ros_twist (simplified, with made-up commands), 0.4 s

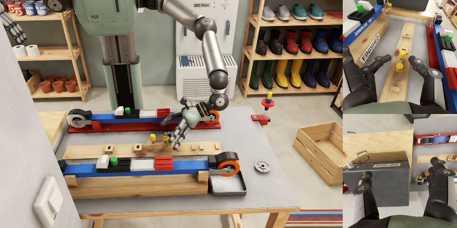R 503 -318 450, 0 0 -100, 0 100 0, 126, tips 0 -75 145, 23 74 147, 0 74 147, -23 74 147. L 653 268 123, 14 -90 -42, -99 -16 0, 39, tips 0 29 145, 23 -102 129, 0 -28 146, -23 -100 132. Base. Camera 1441 266 768, -81 3 -59, 4 100 -2

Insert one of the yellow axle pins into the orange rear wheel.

right_twist: {linear: {x: 0.000, y: 0.000, z: 0.000}, angular: {x: 0.00, y: 0.00, z: 0.00}}
right_gripper: {position: 0.126}
right_thumb: {thumb_x: 0.000, thumb_y: 0.000, thumb_z: 0.000}
right_index: {index_x: 0.000, index_y: 0.000, index_z: 0.000}
right_middle: {middle_x: 0.000, middle_y: 0.000, middle_z: 0.000}
right_ring: {ring_x: 0.000, ring_y: 0.000, ring_z: 0.000}
left_twist: {linear: {x: 0.001, y: 0.002, z: -0.107}, angular: {x: -0.02, y: 0.00, z: 0.00}}
left_gripper: {position: 0.017}
left_thumb: {thumb_x: 0.000, thumb_y: -0.025, thumb_z: 0.000}
left_index: {index_x: 0.000, index_y: 0.000, index_z: 0.000}
left_middle: {middle_x: 0.000, middle_y: 0.028, middle_z: -0.002}
left_ring: {ring_x: 0.000, ring_y: 0.000, ring_z: 0.000}
cmd_vel: {linear: {x: 0.000, y: 0.000}, angular: {z: 0.000}}
